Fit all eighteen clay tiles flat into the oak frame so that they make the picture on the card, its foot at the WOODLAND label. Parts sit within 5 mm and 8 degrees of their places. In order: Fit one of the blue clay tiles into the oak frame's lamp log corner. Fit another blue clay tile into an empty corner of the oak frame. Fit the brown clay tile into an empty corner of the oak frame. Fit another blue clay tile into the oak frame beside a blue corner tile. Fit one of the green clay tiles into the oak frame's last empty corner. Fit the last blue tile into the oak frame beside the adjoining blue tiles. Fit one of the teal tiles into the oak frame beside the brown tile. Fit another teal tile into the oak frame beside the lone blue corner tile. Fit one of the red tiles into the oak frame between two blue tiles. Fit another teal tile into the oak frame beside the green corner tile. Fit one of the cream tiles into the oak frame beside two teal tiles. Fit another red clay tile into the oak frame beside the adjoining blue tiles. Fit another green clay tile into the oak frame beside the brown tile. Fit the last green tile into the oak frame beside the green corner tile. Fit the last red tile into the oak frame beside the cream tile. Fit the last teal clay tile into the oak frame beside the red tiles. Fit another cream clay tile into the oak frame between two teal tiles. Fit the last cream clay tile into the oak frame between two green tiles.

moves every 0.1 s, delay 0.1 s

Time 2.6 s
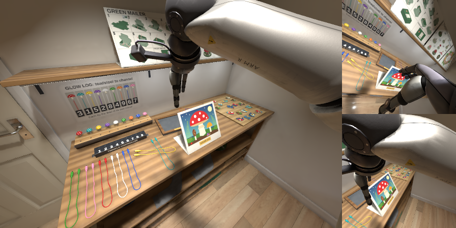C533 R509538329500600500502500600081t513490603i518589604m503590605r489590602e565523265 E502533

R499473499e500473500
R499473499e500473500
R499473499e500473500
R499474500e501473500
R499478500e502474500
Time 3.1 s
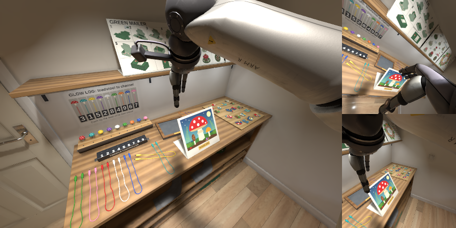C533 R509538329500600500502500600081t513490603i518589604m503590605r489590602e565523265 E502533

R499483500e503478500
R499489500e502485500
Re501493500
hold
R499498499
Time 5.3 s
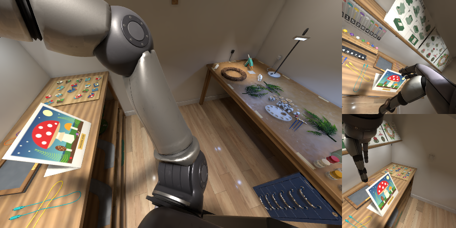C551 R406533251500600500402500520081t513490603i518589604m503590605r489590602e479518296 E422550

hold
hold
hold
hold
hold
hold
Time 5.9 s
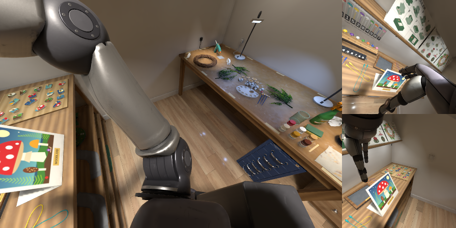C552 R404532239500600500400500508081t513490603i518589604m503590605r489590602e472517292 E415552

hold
B500498503
B501493509
B502485519
B503477529
B504470538
B506464547
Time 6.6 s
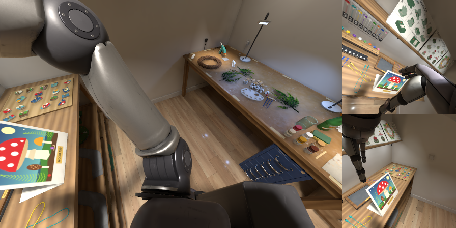C552 R404532239500600500400500508081t513490603i518589604m503590605r489590602e470517294 E415552

B507457555
B508451563
B510446569
B511443575
B512439579
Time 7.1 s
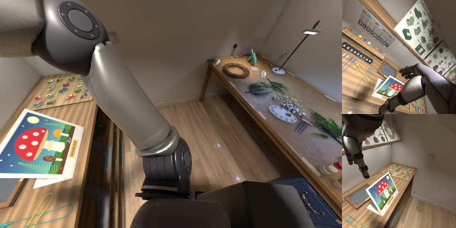C552 R404532239500600500400500508081t513490603i518589604m503590605r489590602e469517295 E415552

B512436583
B513434586
B513434587
B513434587
B513434585
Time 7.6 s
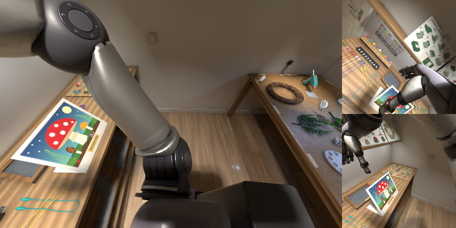C553 R404532239500600500400500508081t513490603i518589604m503590605r489590602e469517294 E415552

B512436583
B512439580
B511442575
B510446570
B508451563
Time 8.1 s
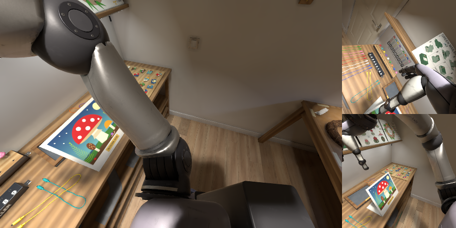C553 R404532239500600500400500508081t513490603i518589604m503590605r489590602e470517294 E415552

B507457556
B506463548
B505470539
B503477529
B502485520
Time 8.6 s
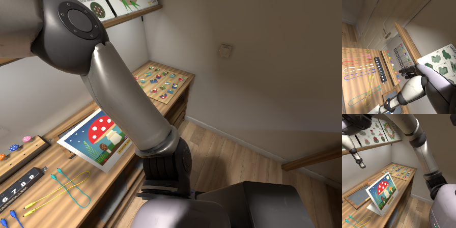C553 R404532239500600500400500508081t513490603i518589604m503590605r489590602e471517292 E415552

B501493510
B498497506
B493496510
B488491519
B482486529
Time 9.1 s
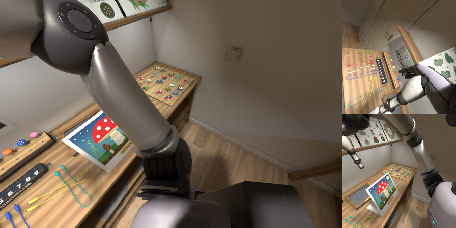C552 R404532239500600500400500508081t513490603i518589604m503590605r489590602e473517293 E415552

B476481539
B470477548
B466473556
B462470563
B458466569
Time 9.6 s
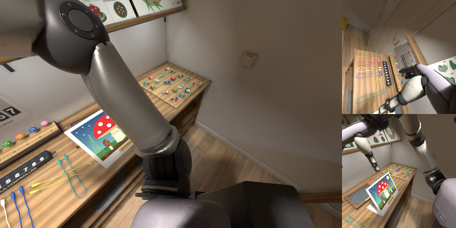C552 R404532239500600500400500508081t513490603i518589604m503590605r489590602e472517293 E415552

B455463575
B453460580
B451459583
B449458585
B448457587
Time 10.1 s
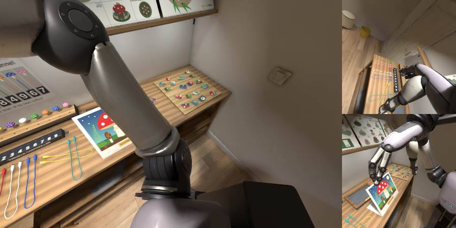C552 R404532239500600500400500508081t513490603i518589604m503590605r489590602e472517293 E415552

B448456588
B449457586
B451458584
B452460581
B454462577
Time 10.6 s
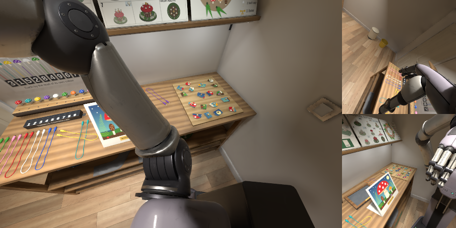C552 R404532239500600500400500508081t513490603i518589604m503590605r489590602e472517293 E415552

B457465571
B462469565
B466472558
B470476550
B474480541
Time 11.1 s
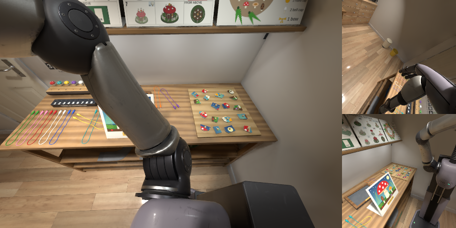C552 R404532239500600500400500508081t513490603i518589604m503590605r489590602e472517293 E415552

B480486532
B486490522
B492494513
hold
hold
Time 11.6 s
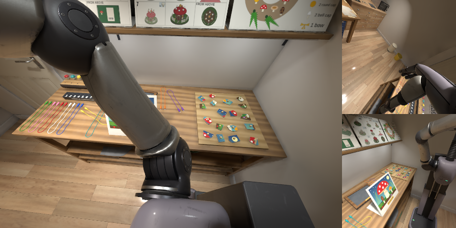C552 R404532239500600500400500508081t513490603i518589604m503590605r489590602e471517292 E415552

hold
hold
hold
hold
hold
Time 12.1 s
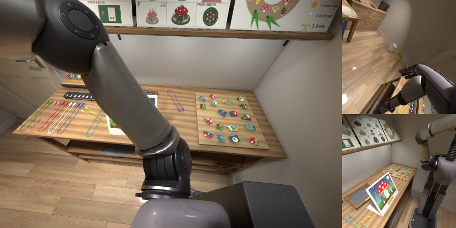C552 R404532239500600500400500508081t513490603i518589604m503590605r489590602e471517293 E415552

hold
hold
Ri498500500m500490501r500495501
Ri497500500m500463490r500472498
Ri496500500m501451469r501448478
Ri497500500m502463462r502454460
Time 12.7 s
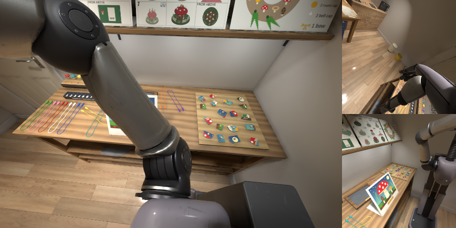C552 R404532239500600500400500508069t513490603i515589604m504553594r491559599e472517292 E415552

Rm501484471r501475458
Rr501493477
Rm500498494r501499493
Rm500499496r500500496
R499500500
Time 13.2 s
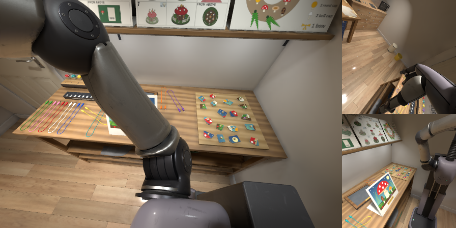C552 R404532239500600500400500508061t513489603i513589604m505536564r492533558e472517292 E415552

R494503505499502500500
R484508516498506500500e498503505
R472516532497512500500e498505508
R460524550496517500500e497507512
R452534569496522499500e496510516
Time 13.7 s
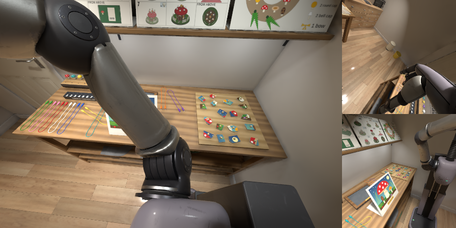C552 R396536248500600497402501519061t513489603i513589604m505536563r491534556e471519295 E415552

R448543588496525500500e495512520
R451552604497528500500e496515522
R459560617499530500500e497517524
R471565624500531500500e498518525
R484566627502530499500e499517524
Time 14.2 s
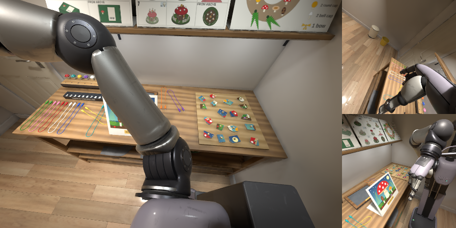C553 R377558290499600493416503555061t513489603i513589604m505536563r491534556e469525304 E415552

R498564622504527499500e501517523
R509558611505524499500e502516521
R516550594505520499500e503514518
R518539575505516499500e503511514
R516527552504511499500e502507509
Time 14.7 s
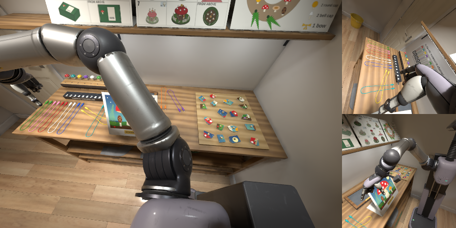C553 R379582334499600498439502579061t513489603i513589604m505536563r491534556e469531312 E415552

R510515529
R505506512
R502501502501501500500
hold
R501499499
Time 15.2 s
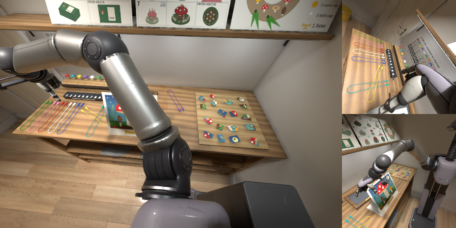C553 R381586342500600500443500583061t513489603i513589604m505536563r491534556e470532313 E415552

hold
B499499500
B492495500
B479487500
B465479500
B457474499
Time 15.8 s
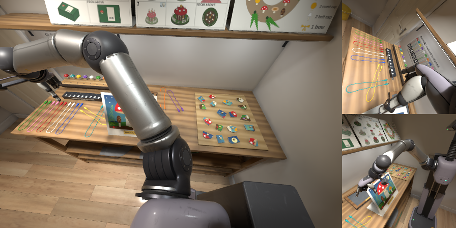C552 R382586343501600500444500583061t513489603i513589604m505536563r491534556e475532316 E415552

B456473499
B462477499
B475485500
hold
hold
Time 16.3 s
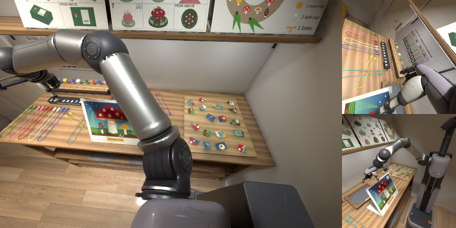C553 R381585342499600500444500583061t513489603i513589604m505536563r491534556e467532312 E415552

hold
hold
hold
hold
hold
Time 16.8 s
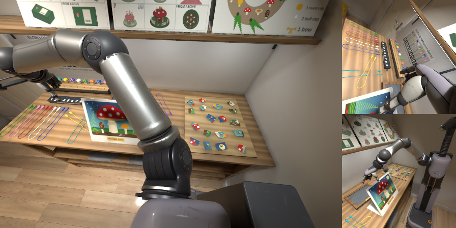C553 R381586343500600500444500583061t513489603i513589604m505536563r491534556e470532313 E415552

hold
hold
hold
hold
R504499505500502500500t500505501i500495501
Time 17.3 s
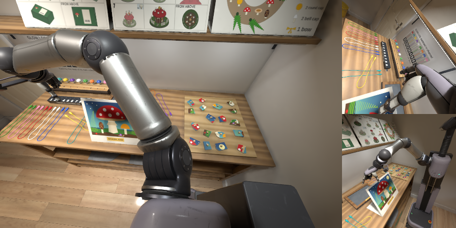C553 R381586342500600500444500583061t513489603i513589604m505536563r491534556e470532313 E415552

R509499512500504500500t500512501i500489501
R518499526500509500500t500513501i500487501
R528499539500513500500t500512500i500487500
R541499550500517500500t500512500i500487500
R551499555500519500500t500513500i500487500
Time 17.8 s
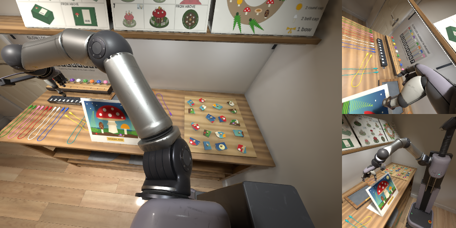C553 R387586352500600500453500588037t513505605i513572605m505536563r491534556e474533317 E415552

R560498553500521500500t500512500i500488500
R565499548501522500500t500510500i500489500e537497514
R565499537501521500500t500508500i500495500e539495510
R563500527501519499500t500502500i499495500e535487500
R564502518500517499500t500504500e519467474
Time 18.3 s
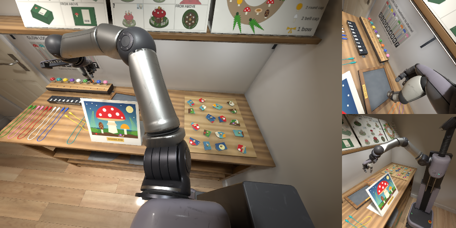C553 R411586372499600500480500598014t513520605i513557605m505536562r491534556e489532322 E415552

R569504512500519499500t500503499i500497499e504452451
R574504506500520500500t501514496i502487496m500500498r500500498e495451441
R573505499501521500500t500502499i500497499m501500500r500500499e494463447
R567508495500519500500t500508498i501492498m500500499r500500499e494475457
R557510493500516500500t501512496i502488496m500500497r500500498e492483465
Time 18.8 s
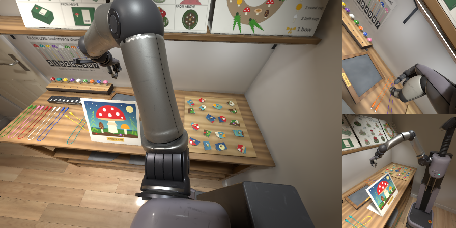C552 R440588377499600500507500600002t513528603i514549603m505536562r491534555e490515303 E415552

R546510491500513499500t499496502i499506502m500500501r500500501e491488472
R536508490500510499500e493492479
R527506490500508499500m500500502e497495486
R519504493500506500500t500496501
R512503495
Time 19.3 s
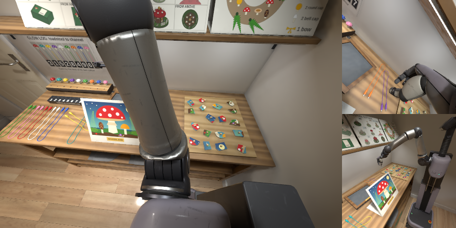C553 R457592373500600500523500597007t512525605i513553605m505536562r491534555e488511294 E415552

hold
hold
hold
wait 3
R499498498
hold
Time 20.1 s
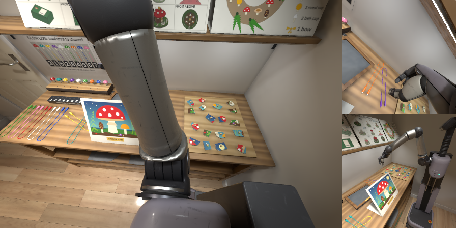C553 R459593373500600500525500597008t512524605i513554605m505536562r491534555e488511293 E415552

hold
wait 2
R501500499
R503501500500501499500
R508504503501503498500e499502505
R514508507501505497500e498504509
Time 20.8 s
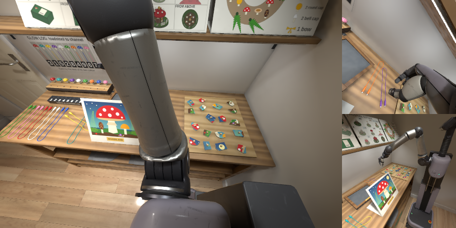C553 R460593373500600500526500596008t512524605i513554605m505536562r491534555e488511294 E415552

R522513510502508495500e498506513
R530517514503510494500e498508517
R538521516504512492500e498510520
R545524519506514491500e498512524
R551526520508515489500e497515527
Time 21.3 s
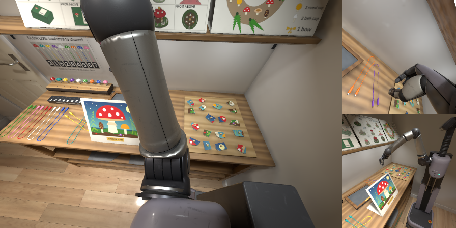C553 R473600379509599504539493592008t512524605i513554605m505536562r491534555e488514300 E415552

R557528522510515488500e498518529
R562529523512515487500e498521531
R566530522514513487500e499524533
R568529521516511487500e501527534
R569529520517508487500e502530535
